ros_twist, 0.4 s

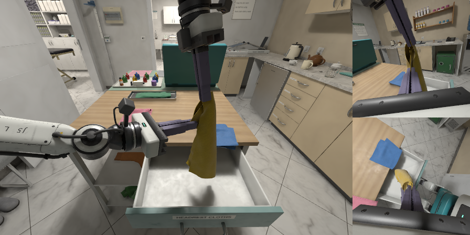R 482 -78 1109, -19 -20 -96, -93 -28 24, 3. L 482 -48 1016, 49 -85 -19, -87 -50 0, 3. Base. Head 0 34. Camera 158 0 1259, 83 0 -56, 0 -100 0

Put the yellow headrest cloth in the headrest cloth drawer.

right_twist: {linear: {x: -0.002, y: -0.025, z: -0.003}, angular: {x: 0.26, y: -0.04, z: 0.45}}
right_gripper: {position: 0.000}
left_twist: {linear: {x: -0.002, y: 0.006, z: 0.010}, angular: {x: 0.12, y: 0.00, z: -0.04}}
left_gripper: {position: 0.000}
cmd_vel: {linear: {x: 0.000, y: 0.000}, angular: {z: 0.000}}
head: {pan: 0.00, tilt: 0.00}
